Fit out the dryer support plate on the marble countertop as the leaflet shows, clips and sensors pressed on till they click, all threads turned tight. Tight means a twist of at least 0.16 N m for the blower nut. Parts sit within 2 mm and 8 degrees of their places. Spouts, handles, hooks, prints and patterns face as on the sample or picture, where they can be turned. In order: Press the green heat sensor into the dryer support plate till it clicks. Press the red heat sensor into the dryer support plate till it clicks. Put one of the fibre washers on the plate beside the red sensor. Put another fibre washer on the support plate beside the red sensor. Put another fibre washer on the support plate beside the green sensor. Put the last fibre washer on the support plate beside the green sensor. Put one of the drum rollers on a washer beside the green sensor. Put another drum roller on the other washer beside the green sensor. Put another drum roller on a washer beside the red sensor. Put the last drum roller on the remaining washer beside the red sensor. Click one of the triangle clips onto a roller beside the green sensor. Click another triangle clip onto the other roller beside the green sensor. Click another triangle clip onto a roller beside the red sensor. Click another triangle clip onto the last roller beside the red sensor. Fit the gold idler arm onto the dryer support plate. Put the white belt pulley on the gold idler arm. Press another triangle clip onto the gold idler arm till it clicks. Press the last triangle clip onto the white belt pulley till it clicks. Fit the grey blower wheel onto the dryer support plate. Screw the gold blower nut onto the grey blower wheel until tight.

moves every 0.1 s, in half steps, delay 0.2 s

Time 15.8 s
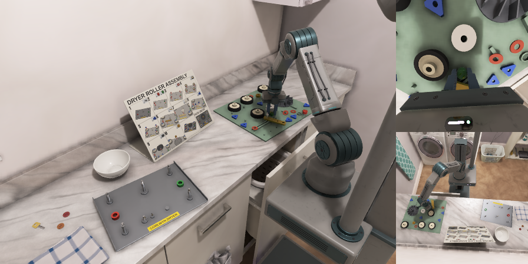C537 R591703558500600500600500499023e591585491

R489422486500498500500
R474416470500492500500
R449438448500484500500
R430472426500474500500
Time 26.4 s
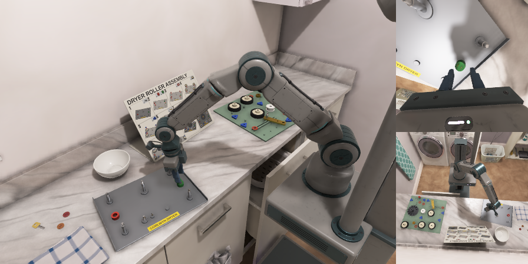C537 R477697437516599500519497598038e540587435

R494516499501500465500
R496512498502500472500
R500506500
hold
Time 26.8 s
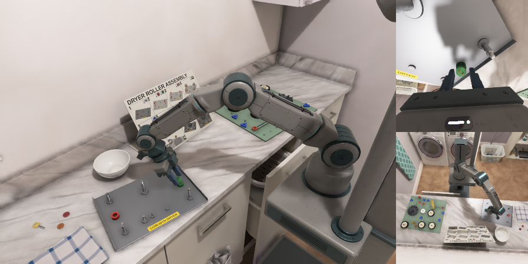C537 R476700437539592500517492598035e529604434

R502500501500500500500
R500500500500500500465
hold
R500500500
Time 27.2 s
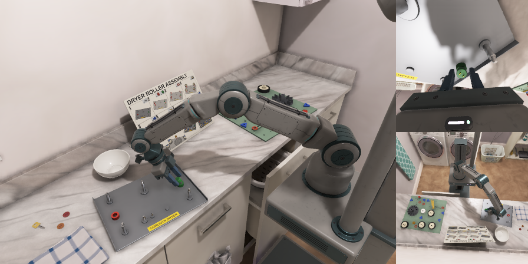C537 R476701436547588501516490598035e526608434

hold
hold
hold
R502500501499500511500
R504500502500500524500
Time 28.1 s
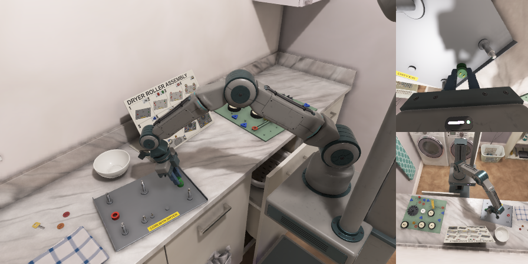C537 R476701436531595501518494598023e531599434

R506498501498500532500
R506498501499500526500
R504498500501500516500
R504498500500500509500
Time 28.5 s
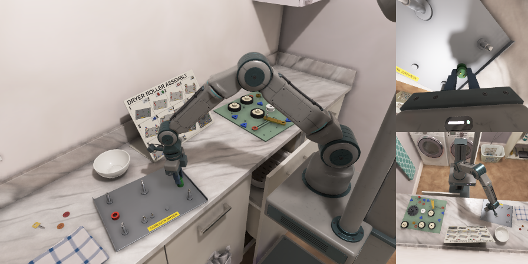C537 R477701436506600500519499598023e541587436

hold
hold
hold
R502504501501508498500
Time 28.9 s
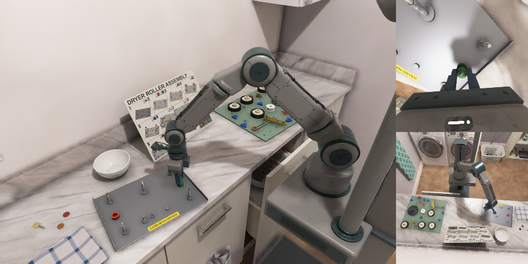C537 R477701436499600500519501598023e544583436

R502510501501514498500
R500516500501512498500
R500518500
R502516501
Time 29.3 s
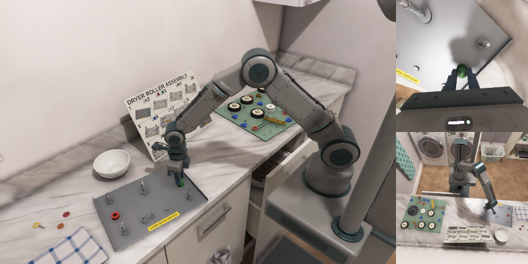C537 R477701436499600500524500597023e543583435

R502520501
R502522501
R502526501
hold
hold
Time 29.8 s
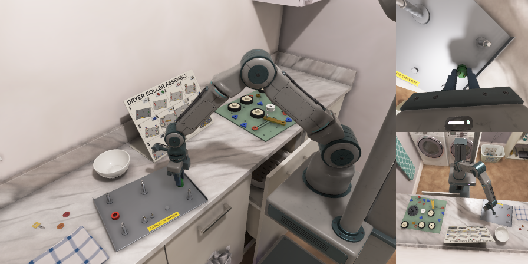C537 R477703436499600500526500597023e542584435

R502516501
R502508501
R502500501
R502496501
R502494501
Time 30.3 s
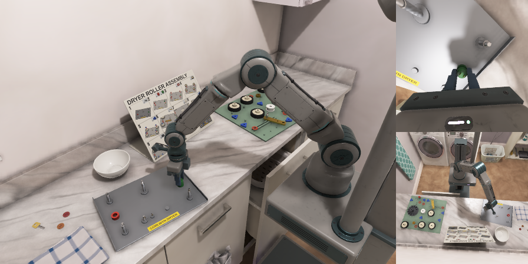C537 R477703436499600500526500597023e543584435

hold
hold
R502496501499500497511
R502492501
R504474502
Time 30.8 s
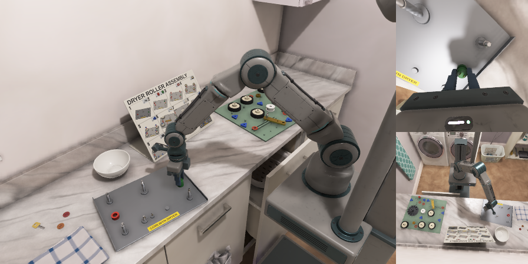C537 R477703436499600500526500597023e543584435

R508458506500502500500
R536454527501506503500
R567464551503512503500
R588480567503514503500
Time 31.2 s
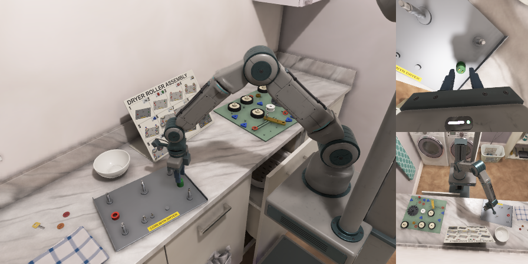C537 R478697437500600500527500596034e545582435

R593494571503514503500
R594500574503516503500
R596500575504516502500
R596500573504516502500
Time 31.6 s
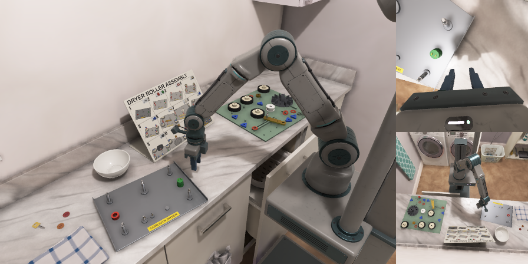C537 R495693451497600502536499593034e557572438

R596500573503514503500
R596500573503514503500
R596500573503516503500
R595500572504516502500
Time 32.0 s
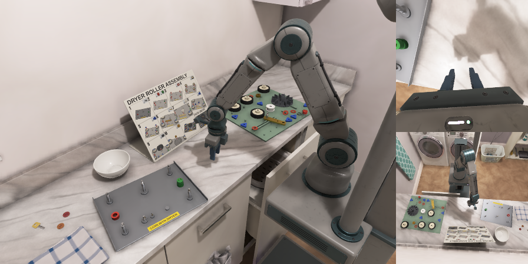C537 R515693466495600505546498589034e568566442

R595500572504516502500
R594500574503516503500
R594500574503516503503
R594500574503514503500
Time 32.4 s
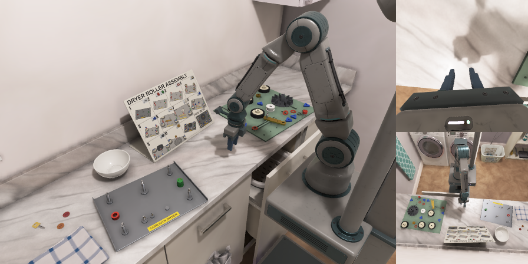C537 R534693481493599508556497583034e578562446

R595502572504514502500
R595500572504516502500
R595500572503516503500
R594500574505516504500
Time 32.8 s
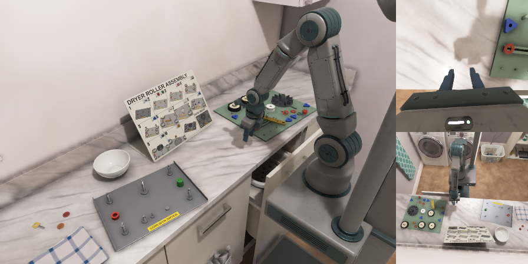C537 R554693496492599511564497577037e588561452

R596500575505514504500
R594500574504514502500
R595500572504516502500
R595500572503516503500
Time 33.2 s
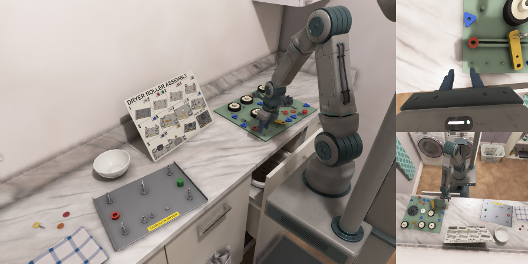C537 R573693511490598514572497569037e597561458

R596500575503516503500
R596500575503516503500
R594500574504516502500
R594500574505514503500
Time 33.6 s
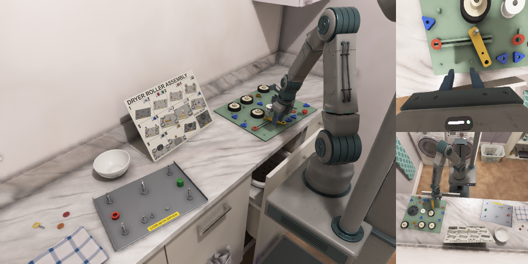C537 R593693526490598517579498561037e608563465

R594500574505514504500
R596500575505516504500
R594498574503516503500
R594498574504516502500
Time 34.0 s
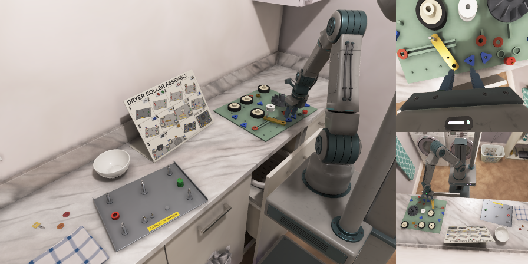C537 R612693541489597521585499552037e618567472

R591500570504516502500
R576502559504512502500
R555504543503508503500
R531508523
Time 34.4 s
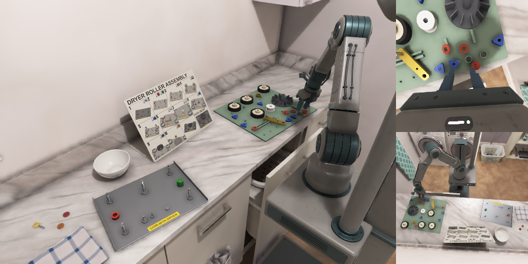C537 R631693556489597524591500542037e627573479

R513510510
R501508503501502498500
hold
hold
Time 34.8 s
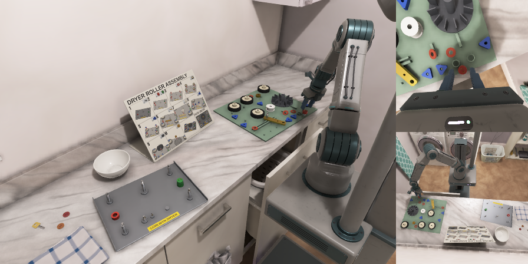C537 R637695560489596525592501540037e632577483

hold
hold
R500512500
R502524501500502500500
R502530501
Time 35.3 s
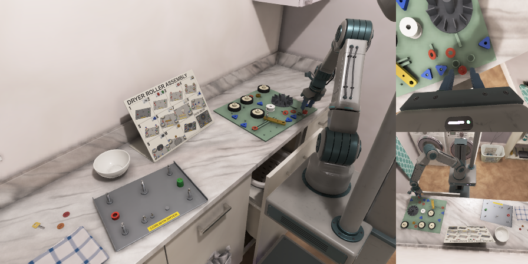C537 R637695561490596525592500539037e631577483

R500526500500502500500
R500518500
R500512500
R500506500
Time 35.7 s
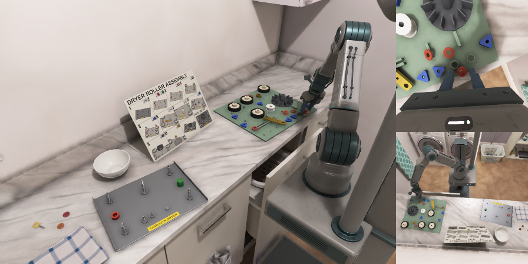C537 R637700561490596525592500538037e632579485

hold
hold
R500500500500500500463
R500500500
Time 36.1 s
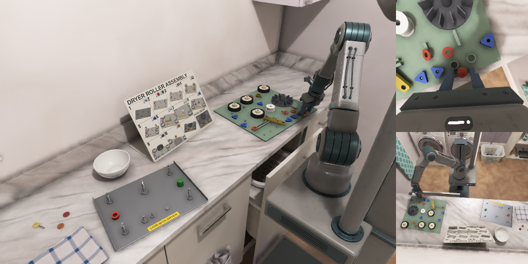C537 R637702561490596525593500538037e633580486

hold
hold
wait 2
R500478500
R498452499
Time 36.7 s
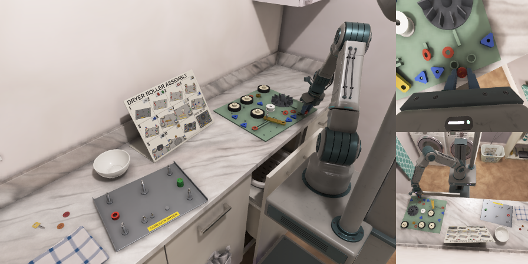C537 R637702561490596525593500538023e633580486

R495420496
R485406489
R459424470500494500500
R430456446499488502500
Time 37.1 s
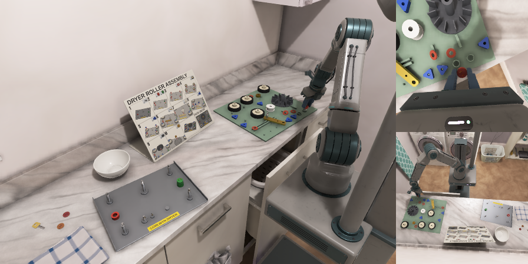C537 R636690560490596526593500538023e631576482

R412484433500484500500
R406496431500484500500
R405500430500484500500
R406500431499484502500
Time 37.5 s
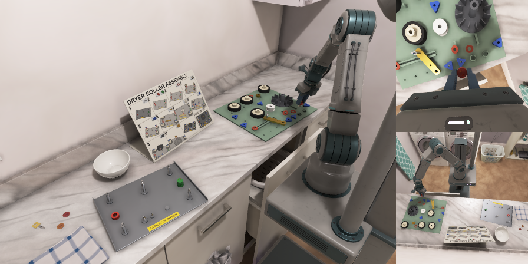C537 R622682549488596525589499545023e624567471

R407500429497484501500
R407500429498484499500
R405500430500484500500
R406500431500484500500
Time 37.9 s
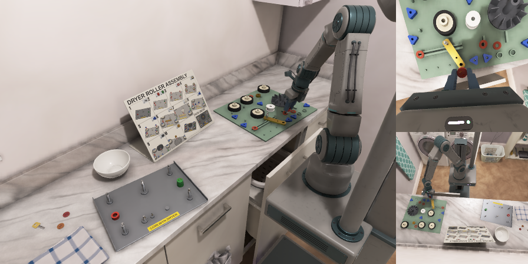C537 R603682535485596523584500555023e618561462

R408500431499484502500
R406500431499484502500
R406500431500484500500
R407500429500484500500
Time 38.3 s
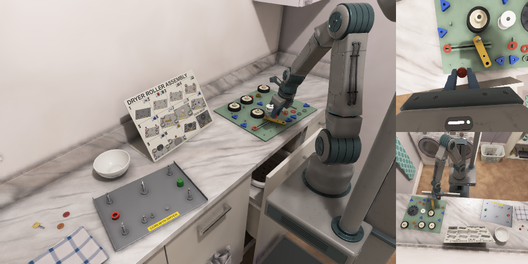C537 R584682521483596521577500564023e611558454

R406500431500484500500
R406500431499484502500
R406500431499484502500
R406500431499484502500
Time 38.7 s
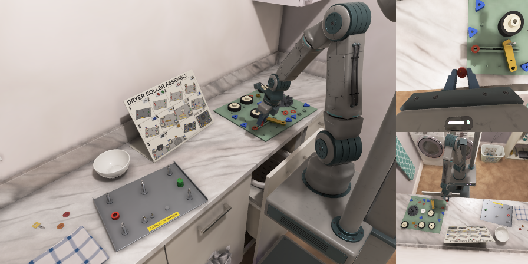C537 R564682506481596519569499572023e605556448

R406500431500484500500
R406500431500484500500
R406500431500484500500
R406500431499484502500
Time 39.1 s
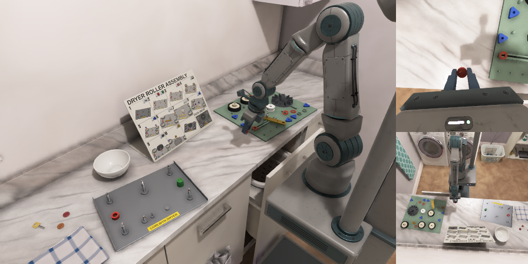C537 R545682492478596517561500579023e599556444

R406500431499484502500
R406498431499484502500
R406498431500484500500
R406500431500484500500
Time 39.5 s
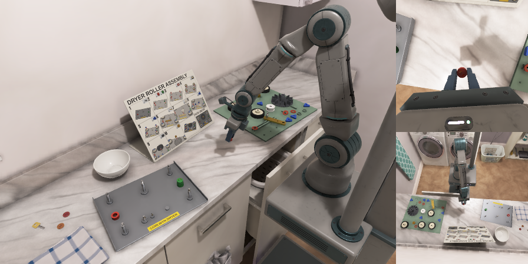C537 R526682478476596514551500586023e591557442

R406500431500484500500
R406500431500486500500
R406498431499484502500
R406500431499484502500
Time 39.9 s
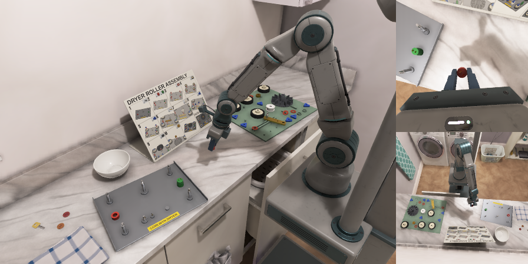C537 R507682463475596512542500591023e580560440

R406500431499484502500
R406500431500484500500
R406498431500484500500
R406498431500484500500
